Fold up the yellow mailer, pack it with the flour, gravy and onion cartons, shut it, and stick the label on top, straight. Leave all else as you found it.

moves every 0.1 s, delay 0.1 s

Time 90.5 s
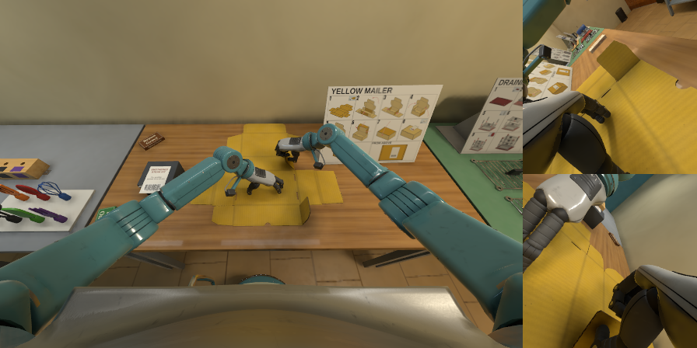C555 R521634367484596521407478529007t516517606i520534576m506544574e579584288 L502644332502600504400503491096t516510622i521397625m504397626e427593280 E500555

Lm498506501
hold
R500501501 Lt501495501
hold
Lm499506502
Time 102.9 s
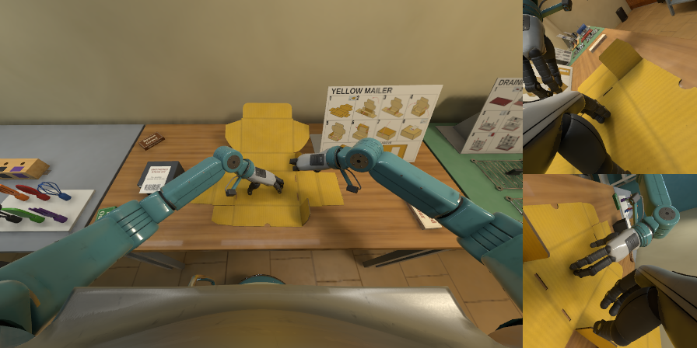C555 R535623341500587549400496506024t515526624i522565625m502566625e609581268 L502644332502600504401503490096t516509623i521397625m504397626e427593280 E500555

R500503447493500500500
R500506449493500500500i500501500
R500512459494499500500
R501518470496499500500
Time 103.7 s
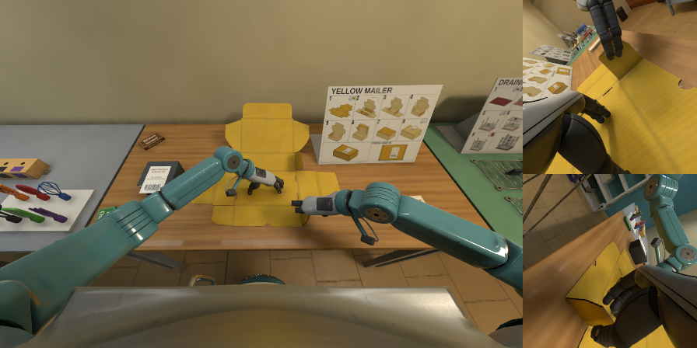C555 R536632308500592538400497506035t515522624i521571626m504572625e618580250 L502644332502600504401502490096t516509623i521397625m504397625e427593280 E500555

hold
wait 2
Lt498495500
hold
Lm499503501
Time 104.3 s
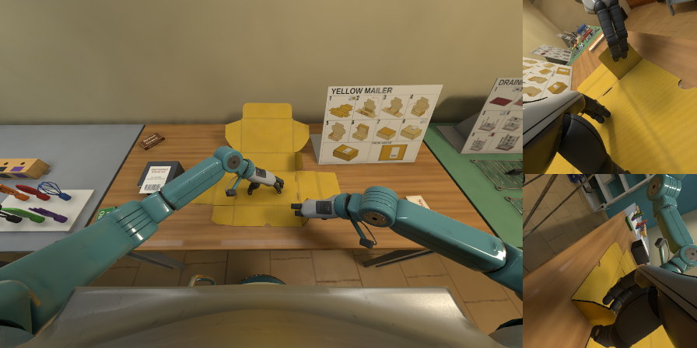C555 R536634307500593538400497506035t515522624i521571626m504572625e618580250 L502644332502600504401502490096t516509623i521397625m504396625e427593280 E500555

Lt498496501
hold
hold
Rt500505500i500495500m500495500 Lt497495501
R500501501500501500500i500494500
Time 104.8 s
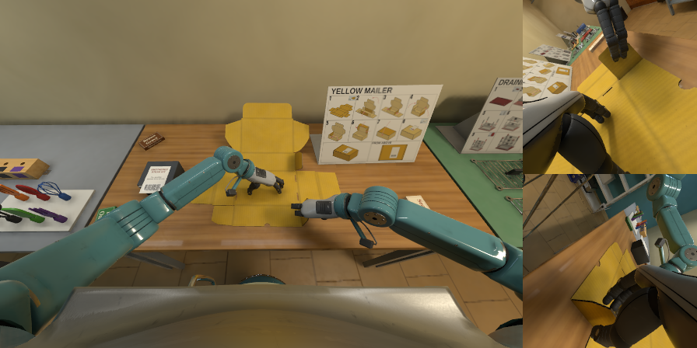C555 R536634307500593538400497506035t515522624i521571626m504572625e618580250 L502644332502600504401502490096t515510623i521397625m504397625e427593280 E500555

R499501500t500505500i500494500m500494500 Lm500503502
R499500499500501500500t500504500i500494500m500494500
Rt500504500i500494500m500494500
R500501500499501500500t500504500i500494500m500494500
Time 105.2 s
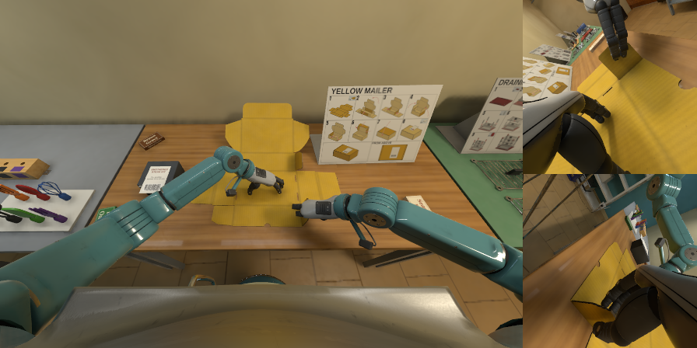C555 R536634307500593538400497508022t515528624i521564626m504565626e618581249 L502644332502600504401502490096t515509623i521397625m504397625e427593280 E500555

R500501499t500504500i500494500m500494500
R500501499500501500500t500504500i500494500m500494500
Rt500504500i500493500m500494500
Rt500504500i500494499m500494499
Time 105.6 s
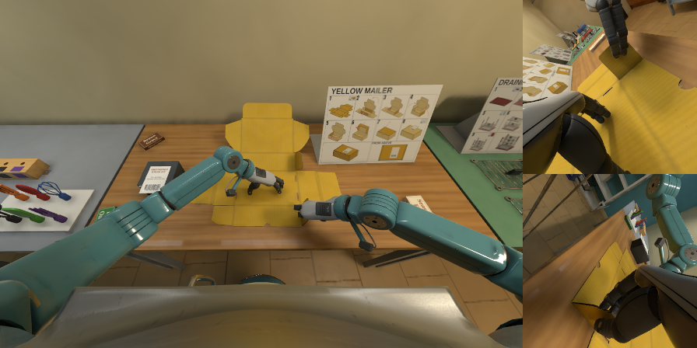C555 R536634306501593537400497509010t515533624i521557626m504557626e618581249 L502644332502600504401502490096t515509623i521397625m504397625e427593280 E500555

Rt500505500m500495499 Lm500503502
Rt500505500m500497500
Rt500505499i500496499m500499500
Rt501512496i499491497m500497498
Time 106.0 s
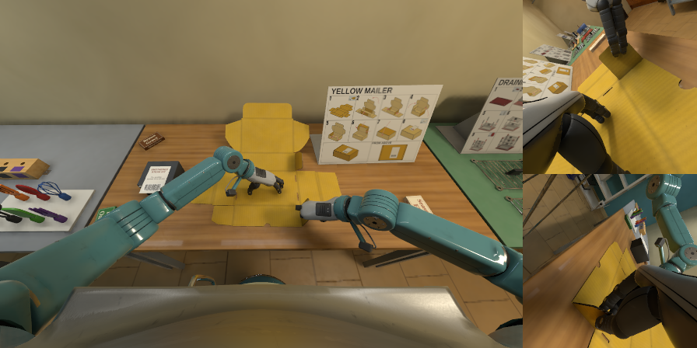C555 R536634306501593538400497509001t515536625i521552625m504552626e618581249 L502644332502600504401503490096t515509623i521397625m504397625e427593280 E500555

Rt502519492i498487494m501494496
Rt502519492i498486494m501493496 Lm499502501
Rt502520492i499485494m501492497
hold
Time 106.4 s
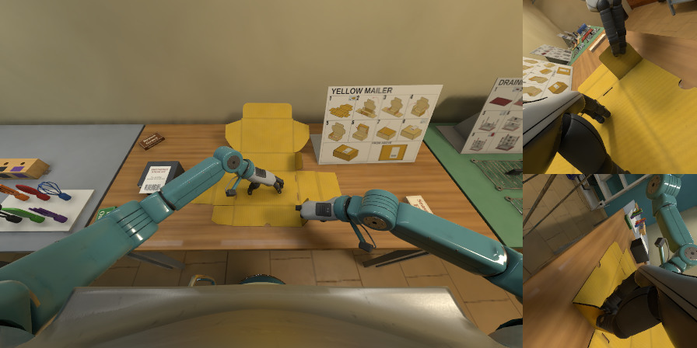C555 R536634306501593538400497509000t515538624i521550625m505551625e618581249 L502644332502600504401503490096t515509623i521397625m504397625e427593280 E500555

hold
Rt502521492m500493496
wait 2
R501499504497500500500 L496514499499500503500
R501496507494500500500 L496515499499500504500
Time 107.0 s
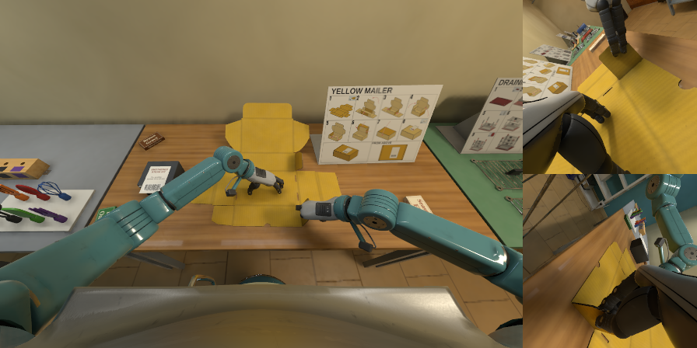C555 R536634306501593537400497509000t516537624i523549625m504550625e618581249 L502644332502600504401502490096t515509623i521397625m504397625e427593280 E500555

R500493513491500500500
R501492519487500500500
R501492524485500500500
R501494527484500500500
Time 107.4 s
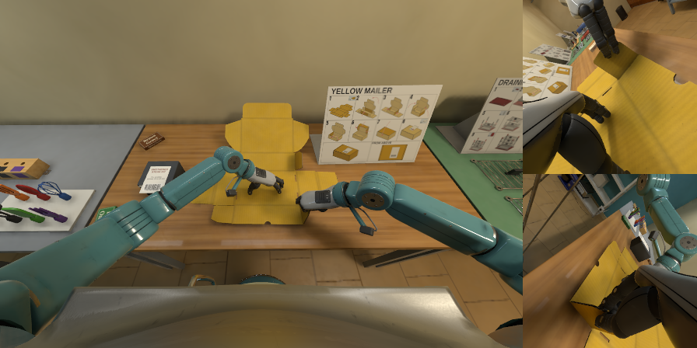C555 R536631311500598522400498509000t517537625i523549625m504550625e617580256 L502644332501600505401502490096t515508623i521397625m503396625e427593281 E500555

R501496529483500500500 Lm501503502
R501500530483500500500 L496515498m502504502
R501505530483500500500 Lm503504502
R502509529484501499500 Lt498497501
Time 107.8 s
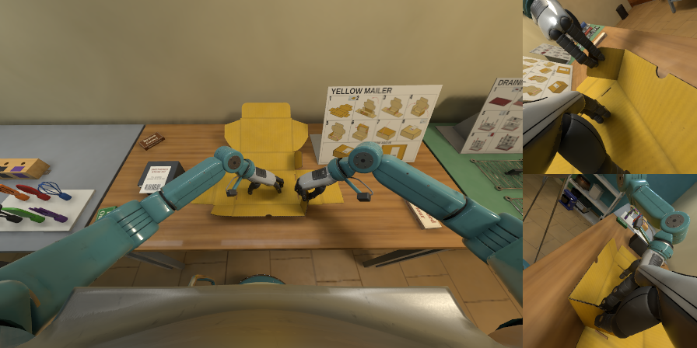C555 R535629320500600497400500509000t517537625i523549625m504550625e609581269 L502644332501600505401502489096t515508623i521397625m502396625e427593281 E500555

R502513527484501499500
R501516524485500500500 Lt498497501m503505502
R501517519486500500500
R501517514488500499500
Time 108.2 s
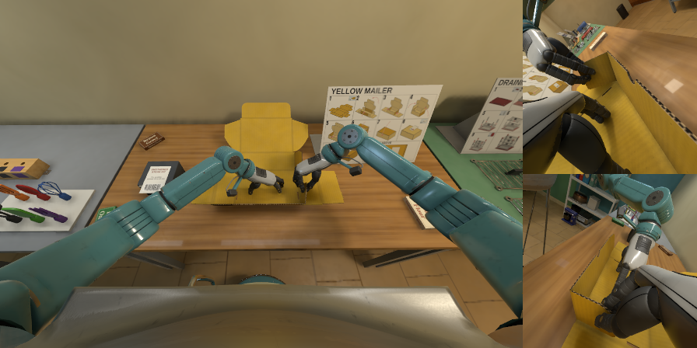C555 R535632329499597474400502509000t517537625i523549625m504550624e597581281 L502644332501600505401502489096t515508623i521397625m503396625e427593281 E500555

R502515509492500499500 Lm503505501
R502513505495500499500 L496514497
L496504497
Rt500522491m500495498 L496493497m503505502
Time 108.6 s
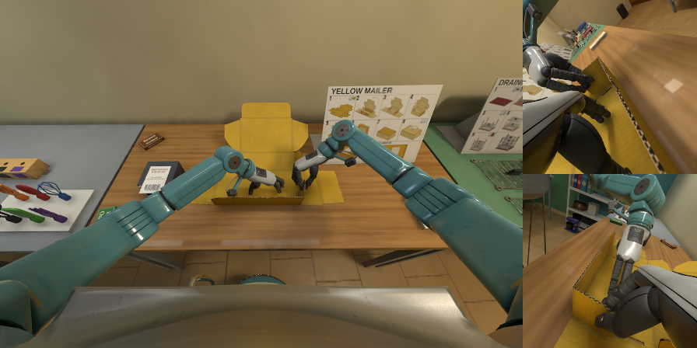C555 R535634332499593463400503509000t517537625i523549625m504549624e588580287 L502644332500600504401501489095t514506624i521397625m504395625e427593280 E500555

L497491498t499499500m503506502
Lt501503500m500501500
Lt502504500m498497499
Lm498496499
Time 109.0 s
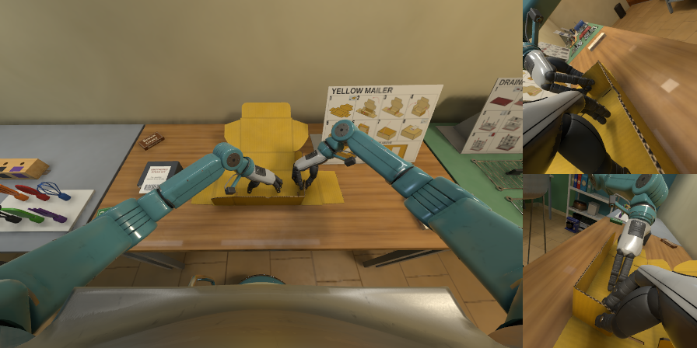C555 R535634332499593463400503509000t517537624i523549625m504550625e588580287 L501642331499600503401499490093t514507624i521397625m506400626e426592281 E500555

L500498500t501496500i500504500m498501499
L500485500499496501500t500489501i500510501m499508500
L499472501498491501500t500487500i500514500m500511499
L498473502498487501500t500489500i500513500m500512500
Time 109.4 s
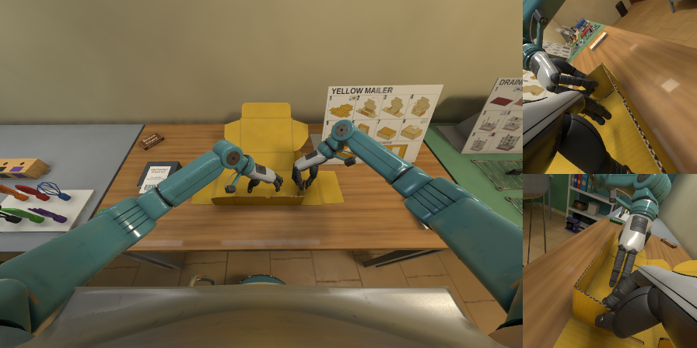C555 R536634332499593463400503509000t517537624i523549625m504550625e589580287 L501638331498600502401498486082t515501625i521405625m504403625e425592281 E500555

L497483502497483502500t500490500i500512500m500512500
L497490502497481502500t500488500i500513500m500512500
L497492502497481502500t500488500i500511500m500512500
L497492502497482502500t500491500i500505500m500505500
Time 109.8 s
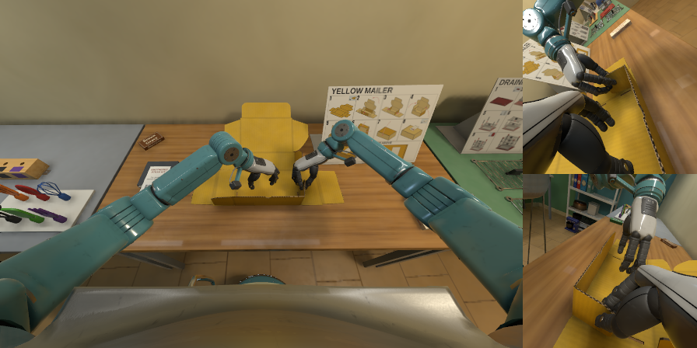C555 R536634332499593463400503509000t517537624i523549625m504550625e588580287 L499630332495600498408495462052t515488625i521422625m504419625e424591281 E500555

L497492502497482502500t500498500i500502500m500505500
L497492502497482502500t500502500m500501500
L497493502497482502500t500497500i500504500m500502500
L498493501497482503500t500499500i500501500m500501500
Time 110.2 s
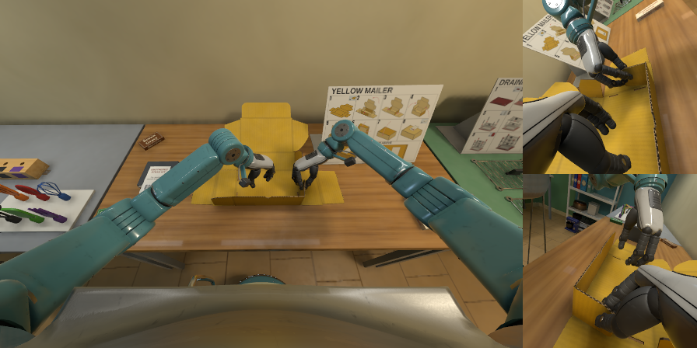C555 R536634332499593464400503509000t517537624i523549625m504550625e589580287 L498627332494599492421490439044t515484625i521425625m504424625e425592281 E500555

L498493500497481503500t500496499i500502500m500502500
L497493498498481502500t500499500i500498500m500501500
L497494496498482502500i500499500
L498495493497482502500
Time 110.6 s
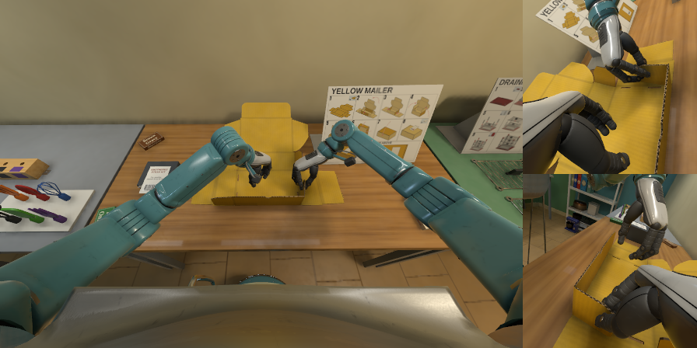C555 R536634332499593463400503509000t517537624i523549625m504550625e588580287 L496624331494599486441485420039t515480624i521426625m504426625e427593280 E500555

L498497489497481502500e503501500
L498498486497482503500e497496504
L498499484497482503500e496494506
L498499483497482502500e499496504
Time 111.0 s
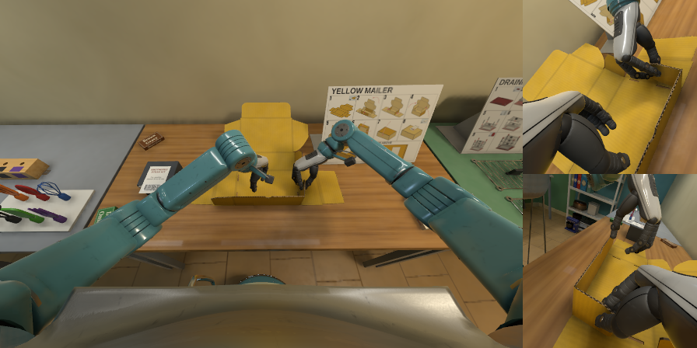C555 R536634332499593463400503509000t517537624i523549625m504550625e589580287 L496622326495598480465480408040t515481625i521426625m504426625e428593280 E500555

L498499483497481502500e500496504
L498499483496481502500e501495506
L498499484497482502500e502495506
L499500490498489502500e502497503
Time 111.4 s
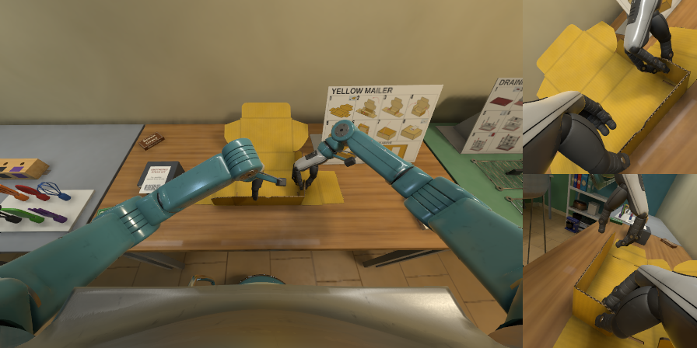C555 R535634332499593463400503509000t517537624i523549625m504550625e588580287 L495621318499597475495475403040t515481625i521426625m504426625e428591282 E500555

L501500496499496501500
L501500500
hold
L500502501t500498500i500502500m500502500
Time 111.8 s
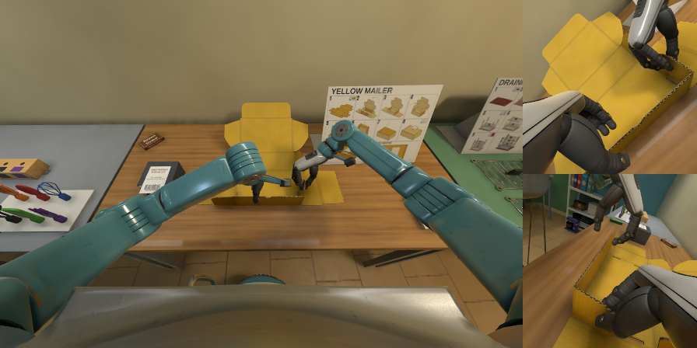C555 R536635332499593464400503509000t517537624i523549625m504550625e588580287 L495622317499597474499474403040t515481625i521426625m504426625e429591283 E500555

L501515502t500496499m500501500
Rt499522491i496486493m501494496 L502530503500499500500t500499500i500501500m500501500
L501535503500498500500m500501500
L501532503t500501500
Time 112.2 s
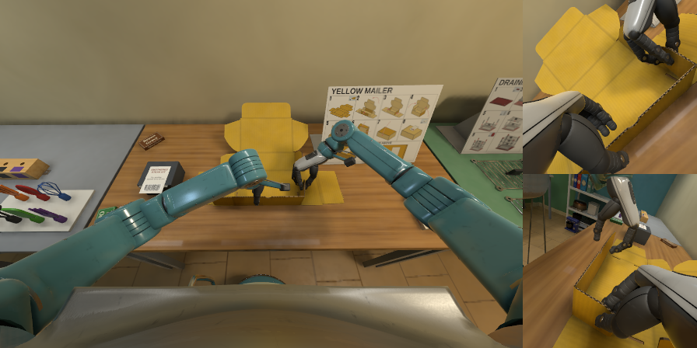C555 R536635332499593464400503509000t517537624i524549625m505549625e588580287 L495630318500597474500474403036t515478624i521428625m504427625e428593281 E500555

R501506497i495485493m500495498 L500529502
L500527502
L500517502
Rt501521491i498486494m500494497 L500506501
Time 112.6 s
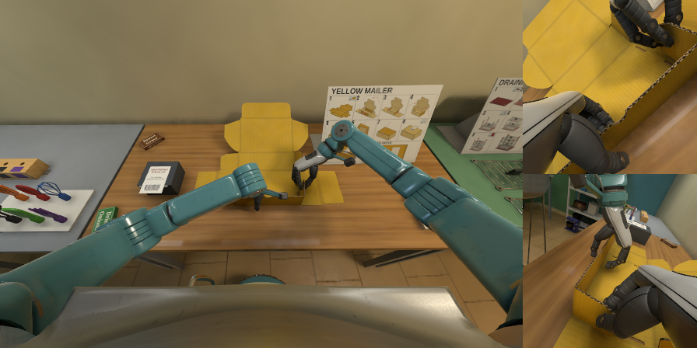C555 R535635332499593464400503509000t515537624i521550625m505550625e588580287 L495642319500596474501474404036t515479624i521428625m504428625e429596277 E500555

hold
hold
Ri496485493
Lt500498500i500502500m500502500
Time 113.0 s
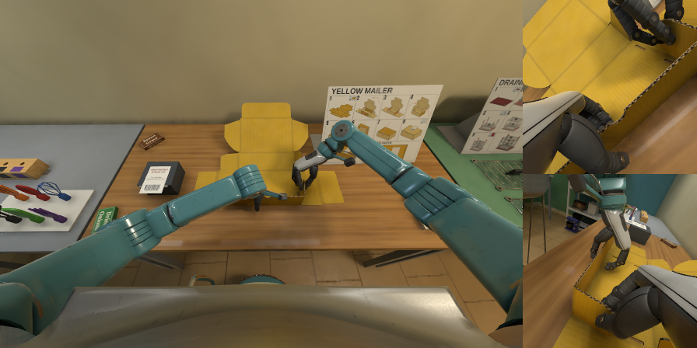C555 R535635332499593464400503509000t516537624i523549625m505550625e588580287 L495642319500597474501474403036t515479624i521428625m504428625e429596277 E500555

Lt500495500i500505500m500505500
Ri499487494
Lt500496500i500505500m500505500
Lt500496500i500505500m500505500
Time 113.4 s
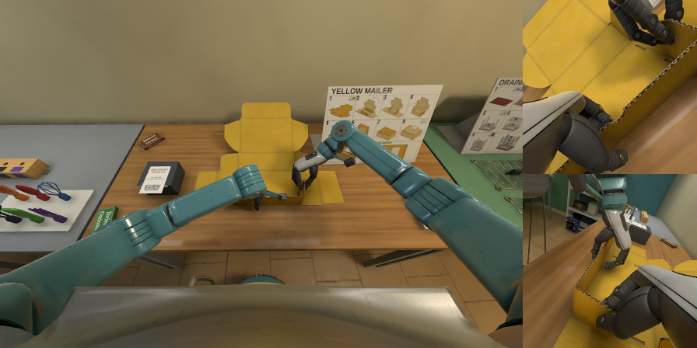C555 R535635332499593464400503509000t516537624i523549625m505550625e588580287 L495642319500597474501474403027t515475624i521432625m504432625e428596277 E500555

Ri495485493 Li500505500m500505500
Lt500496500i500505500m500505500
Lt500496500i500505500m500505500
Ri499487494 Lt500496500i500505500m500505500
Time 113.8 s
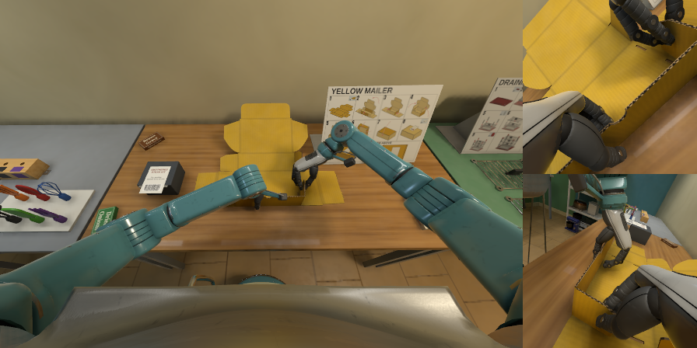C555 R535635332500593464400503509000t515537624i520549625m505550625e588580287 L495642319500597474501474403017t515471624i521438625m504438625e428596277 E500555

Lt500496500i500505500m500505500
Lt500496500i500505500m500505500
Ri495485493 Lt500501500i500505500m500505500
Ri494484492 Li500506500m500505500
